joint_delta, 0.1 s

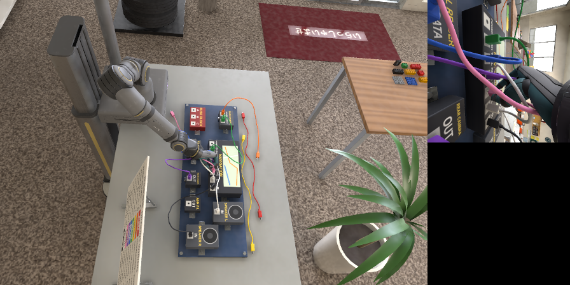R joints 101 48 50 119 -74 -8 -35, 394 -321 83, 28 -51 -82, 89 46 1, 0, tips 9 31 103, 13 51 105, 6 38 53. Torso joints 581. Base. Camera 274 -852 1184, 10 51 -85, 99 -1 11

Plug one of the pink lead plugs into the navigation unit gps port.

R487508478493509493486499t508531483i507468482m500500500 B500500500
